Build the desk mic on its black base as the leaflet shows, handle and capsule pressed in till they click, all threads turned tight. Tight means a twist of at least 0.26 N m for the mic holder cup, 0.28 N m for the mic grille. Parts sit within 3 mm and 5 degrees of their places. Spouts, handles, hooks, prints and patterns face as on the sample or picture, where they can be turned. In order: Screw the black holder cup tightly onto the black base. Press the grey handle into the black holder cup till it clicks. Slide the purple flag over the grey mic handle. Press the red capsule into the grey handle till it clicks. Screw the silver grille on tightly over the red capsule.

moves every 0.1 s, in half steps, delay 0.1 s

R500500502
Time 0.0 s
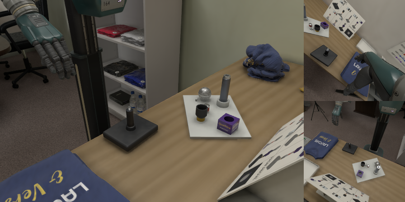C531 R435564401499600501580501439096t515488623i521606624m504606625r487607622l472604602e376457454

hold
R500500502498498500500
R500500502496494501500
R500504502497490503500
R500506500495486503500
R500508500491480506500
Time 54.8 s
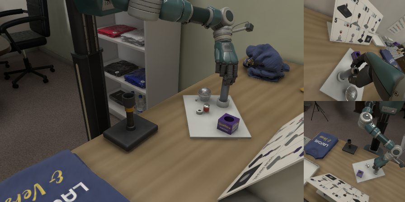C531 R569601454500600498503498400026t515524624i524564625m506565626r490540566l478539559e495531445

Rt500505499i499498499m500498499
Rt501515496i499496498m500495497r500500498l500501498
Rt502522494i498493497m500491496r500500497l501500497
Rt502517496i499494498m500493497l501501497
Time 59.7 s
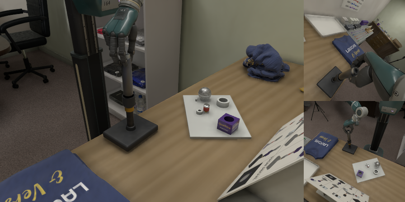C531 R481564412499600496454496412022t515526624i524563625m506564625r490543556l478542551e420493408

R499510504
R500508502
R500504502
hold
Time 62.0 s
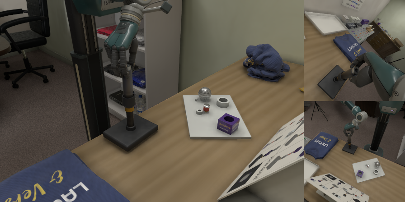C531 R481573412500600495454495412020t515527624i525562625m505563625r490543556l478542551e423497407

hold
hold
R497522505t504531488i496485494m500484493
R497510505t503527491i497487496m500486495e500496500
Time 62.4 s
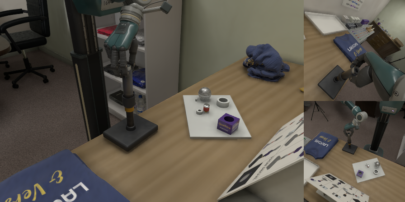C531 R481573412500600495453496412020t514527624i525562625m505563625r490543556l478542551e423497407

R497500505t503524492i497488496m500487495
R497492505t503522493i498489496m500488495
Rt502521494i498489497m500489496
R498494507t502520494i498490497
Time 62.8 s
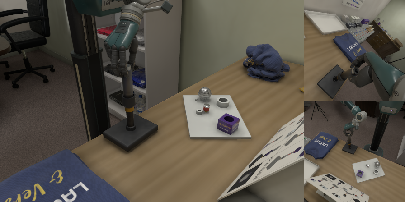C531 R481573412499600496454496411022t515526624i524562625m506564625r490543556l478542551e423496407

R498494507500500500500m500490496
Rt502519495
Rt501514497i498493498m500492497
R499494504t500505499i500497499m500497499
R499492504t500499500i500501500m500501500
Ri500501500m500501500
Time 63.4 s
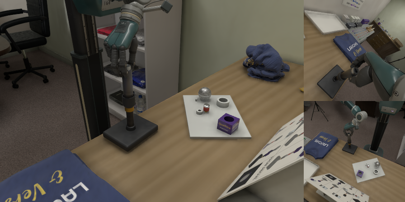C531 R481573412499600496454496411023t515526624i524563626m506564626r490543556l478542551e422496407

R499488504t500498500i500502500m500502500
R499472504500498500500i500502500m500502500
R505456503500496500500t500495499i500506499m500506499r500499501l500499501
R532448504500486498500t500491500i499512499m500511499r500499502l500500503
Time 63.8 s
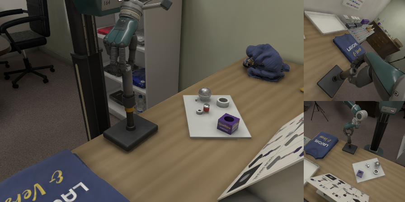C531 R480570413499600497454497411028t515524624i525566626m506567626r490543556l478542551e421495408

R563452505499476496500t500487500i499516500m500515500r500498506l500499504
R597480507499466496500t500484500i499517500m500517500r500499504l501498506
R617514508499458494500t500483500i500517500m500517500r500498507e574492508
R624544508499450494500i500512500m500513500r500499505l500499502
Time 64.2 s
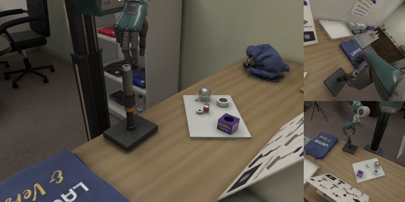C531 R492561413501600496468497405056t515511624i524582626m506582626r490541560l478541555e427491409

R619554507500446492500r500499504l500500502
R614562509502444491500r500500502
R611566507501442489500
R611572507501440489500
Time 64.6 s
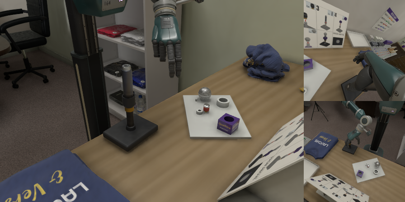C531 R517571414506600498504498400080t515499624i524594626m506594626r490540565l478540558e442494410

R609576508502440491500l501499501e549544504
R607580506502444491500
R602580505504448491500
R594582505504454493500
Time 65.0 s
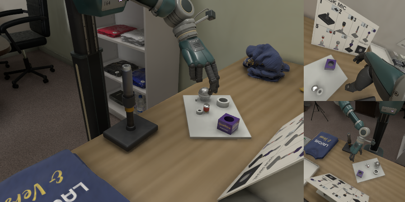C531 R541587415510599504544499410081t515499624i524594626m506595626r490540566l479539560e453503411

R586578505503460495500
R569572505503470495500
R550564504501480496500
R530554503501488496500
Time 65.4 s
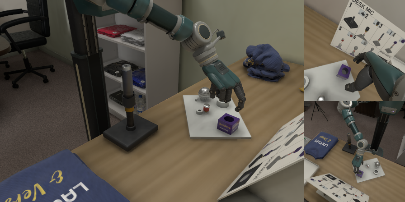C531 R559603415510599510568500427080t515499624i524594626m506595626r490540566l479539560e465514415

R513544503
R502526501
R499512502500500500500
hold
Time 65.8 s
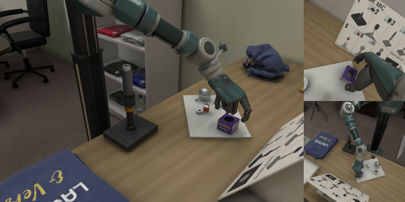C531 R563612416511599511572500431080t515499624i524594626m506595626r490540566l479539560e468521418

hold
hold
R499518502t500505500i500496500m500496500
R500536502498502499500
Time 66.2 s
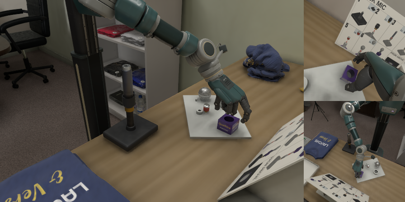C531 R563612415511599511572500431080t515499624i524594626m506595626r490540566l479539560e469522418

R500544502t500505500i500496500
R500534502t500505500i500496500m500496500
R499518502t500505500i500496500m500495500
R499506502500500500500t500505500i500496500
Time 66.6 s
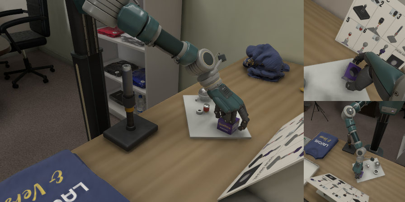C531 R563620415512599510572499430069t515505624i524589626m506590626r490540566l479539560e470527419

R499498502t500505500i500496500m500495500
Rt500505500i500496500m500495500
Rt500504500i500496500m500495499
Rt500504500i500496500m500494499
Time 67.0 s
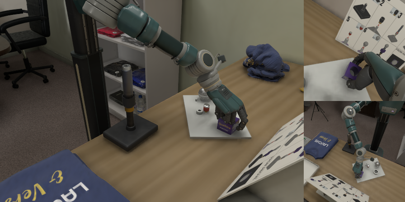C531 R563621415512599510572499430057t515511624i524584626m506583626r490540566l479539560e470528419

Rt500504500i500495500m500494500
Rt500504500i500495500m500495500
Rt500499500i500495500m500500501
Ri500495500m500501500
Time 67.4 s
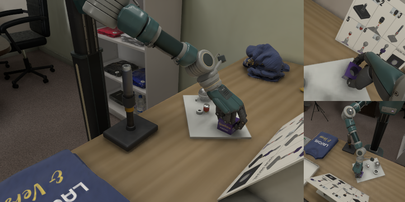C531 R563621415512599510572499430050t515513624i524578626m506578626r490540566l479539560e470528419

Rt500503500i500499500m500498500
Rt500511499i500497499m500495498r500500498l500501498
Rt501517498i499495499m500492498r500500497l500500497
Ri499493499l501500497
Rt501516498i499492499m500492499r500500497l501500497
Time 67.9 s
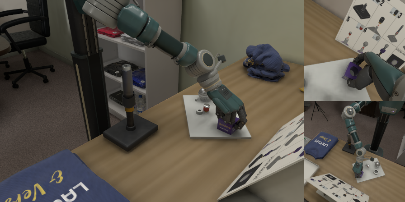C531 R563621415512599510572499430048t515514624i524577625m506577625r490540564l479539558e470528419

Rt501515498r500500497
R499496504l500500498
R499478504500502500500r500500497l500500498e502480500
R497452503500506500500
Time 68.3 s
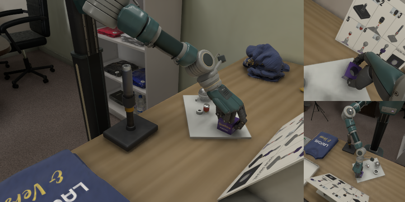C531 R563621415511599510572499430047t515515624i524577625m506577626r490540561l479539555e470528419

R488424503500516500500r500501497l500501498
R476408502500526500500
R459394502500534500500
R443392502500542502500r499501498l500501499
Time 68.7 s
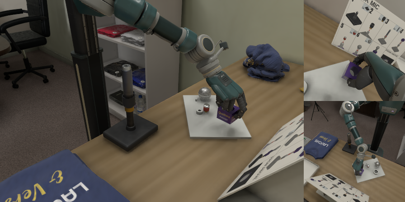C531 R561607415513599509564499423047t515515624i524577625m506577626r491541558l479540553e467518417

R426396502500550502500
R416402500500554502500e455438486
R407410500500558502500r500502499l500501499e454442489
R403414500500560502500e455446493
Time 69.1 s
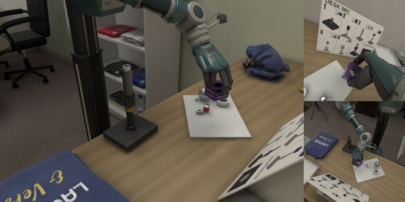C531 R547586415516599504535498406047t515515624i524577625m506577626r490541557l478541552e457505413

R397422501500562502500
R393426500499562502500
R388432499499560502500
R388438499500558502500
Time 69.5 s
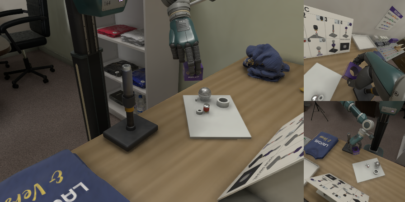C531 R526569414517598497492498400047t515515624i524577625m506577626r490543556l478542551e447495411

R385444500500556502500
R384450498500554502500
R386458500500546502500
R395468500500538502500e426484500
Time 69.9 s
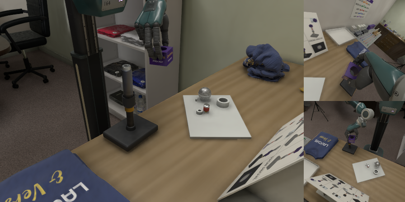C531 R503557413515598490454498411047t515515624i524577625m506577626r490543556l478542551e434491410

R409484500500530502500e433480504
R426498500500522502500e443494502
R453514501500512502500e462510497
R476524502500506502500e484514496
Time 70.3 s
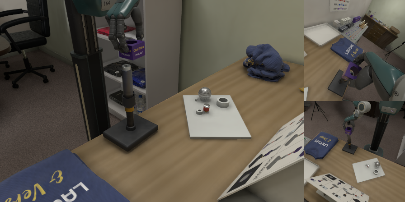C531 R483553413513598487436498423047t515515624i524577625m506577626r490543556l478542551e420488410

R492522502
hold
R499502504
hold
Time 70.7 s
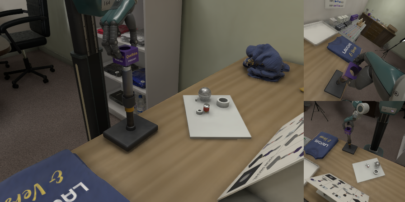C531 R480557412512598487434498425047t515515624i524577625m506577626r490543556l478542551e419490409

hold
hold
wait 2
R500506502t502526495i499488498m499487496r500500501l500500501
R502514501500500502500t504540488i498480496m499480493
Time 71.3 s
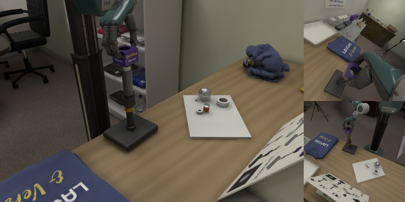C531 R480557413512598487434498425047t515515624i524577625m506577626r490543556l478542551e419490409

R502520501t504543486i498479495m499479493
R503522503500498502500t504543485i498478495m499478493r500500499l501500500
R499522504
R499520504500500500500l500500499
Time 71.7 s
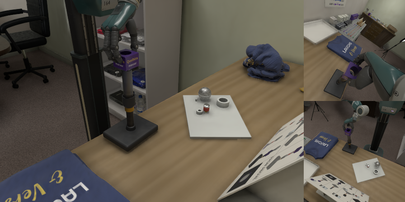C531 R481561412511599488435498424046t515516624i523577625m506576625r490543557l478542552e420492409

R499522504i498477494m500478492
R500522502
R499526502
R499528502
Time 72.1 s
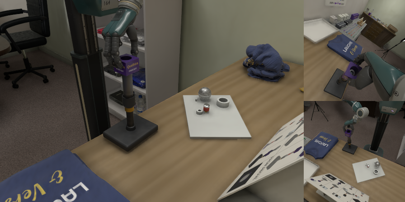C531 R481565412511599487435497424045t516516624i523577625m506576625r490543556l478542551e421493408

hold
R499514504
R499510504
hold
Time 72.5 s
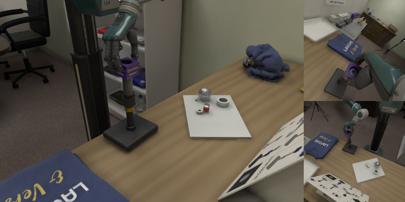C531 R481568412511599487435498424045t516516624i523576625m506576625r490543556l478542551e422495408

R499512504
R499526504
R499542504
R499556502t502543485i498478495m500479494
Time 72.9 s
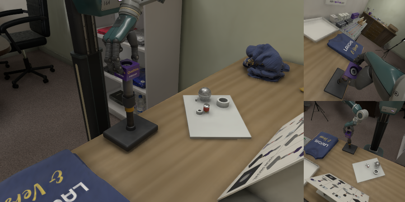C531 R481570412511599487435497424045t516516624i523576625m506576625r490543556l478542551e422495408

R499562502e517520496
R499564504
R499560504
R499550502
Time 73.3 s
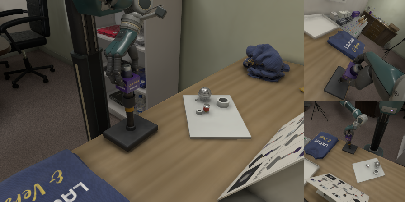C531 R481580412511599487435497424045t515516624i523576625m506576625r490543556l478542551e426498407

R499540502
R499532504
R499528504
hold
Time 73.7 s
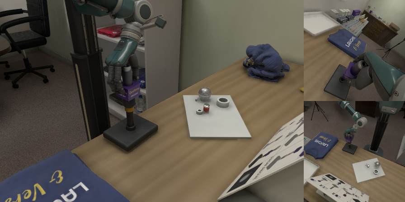C531 R481585412511598487435497424045t515516624i523577625m506577625r490543556l478542551e428502406

hold
R499510502
R499502502
R499502502
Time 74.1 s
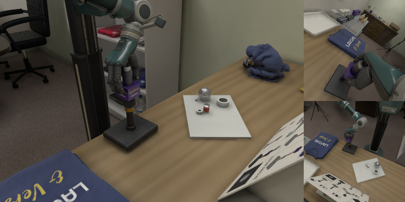C531 R481585412511599487435498424045t515516624i524577625m507577625r490543556l478542551e428502406

hold
R499502504
hold
Rt503533491i499483497m499483495
Rt501512499i500494500m500494499
R499500504t500499500i500501500m500501500
R499498504t500499500
R501494504t500499500i499502500m500502500
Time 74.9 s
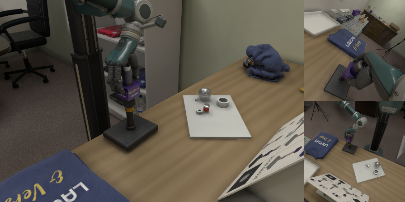C531 R481585412511599487435497424048t515515624i524578626m507578626r490543556l478542551e428502406

R500478502t500498500i500502500m500502500
R499456502t500494500i500505500m500505500r500499502l500499501
R499426504t500495500i500505500m500505500r500497503l500500503
R506406507500498502500t500498500i500503500m500502500r500498506l500499504e478458510
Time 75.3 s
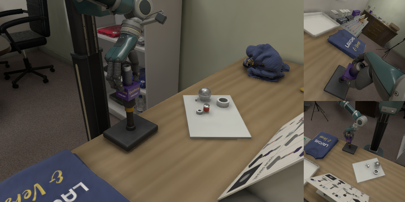C531 R481581412511599487435498424054t515512624i524581626m507581626r490543556l478542551e426500407

R528404514501496504500t500501500i500499500r500499504l501498506e505450513
R558420527503494503500t500502500r500500503e543454516
R590462539503494503500r500500502l501499502e589470517
R609504547503492505500r500500502l500500502e616488520
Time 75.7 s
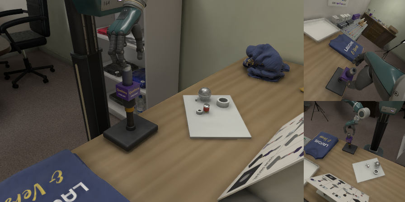C531 R486562415510599489437498423058t515510624i524583626m507583626r490540561l478540557e427490409

R614536550503492505500t500501500r500500502
R609548549503490503500r500500502
R603558548503490503500r500500502l501500501
R598564546505490503500r500500502
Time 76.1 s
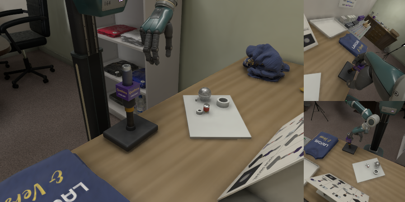C531 R509567424506599492441497419057t515511624i524582626m507583626r490540564l478540559e453491415

R598572544505490503500
R597576542503490503500
R593582541503490505500
R586588538503490503500
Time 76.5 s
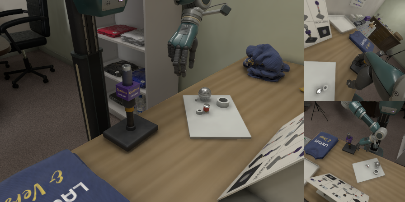C531 R530582433503600495447498415056t515511624i524582626m507583626r490540566l479539559e475501424

R574590533502492501500
R560588526500492502500
R544580520500494502500
R528570512
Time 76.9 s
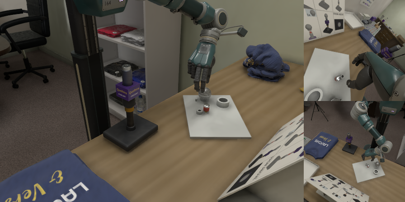C531 R546600440500600498452498412056t515511624i524582626m507583626r490540566l479539559e489516436

R514556507
R505542503500498498500
R500524500e501528504
R498510500e495524497
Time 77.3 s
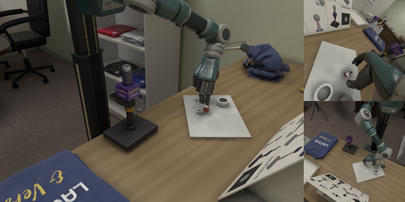C531 R550612442500600498454498411056t515511624i524582626m507583626r490540566l479539559e493525442

hold
hold
hold
hold
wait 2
